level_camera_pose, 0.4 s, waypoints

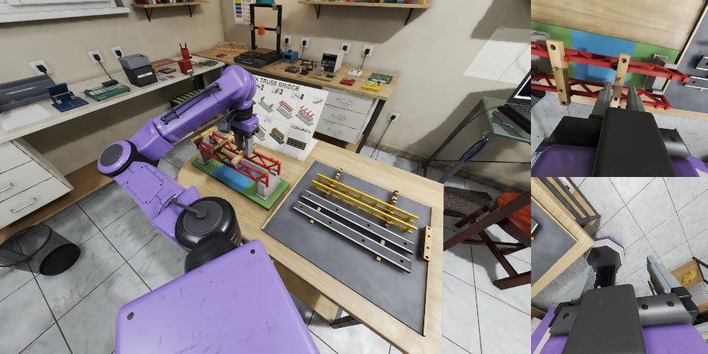R 427 306 -143, 0 100 0, 46 0 -89, 94. L -72 382 491, -1 100 1, 81 1 -59, 30. Head 62 47. Camera 549, 0 73 68, 100 0 0
R607577214500600500546500411094 L482596373499600501581501441030 E500500

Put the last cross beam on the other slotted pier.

L517590356499600500581501442030 E499500
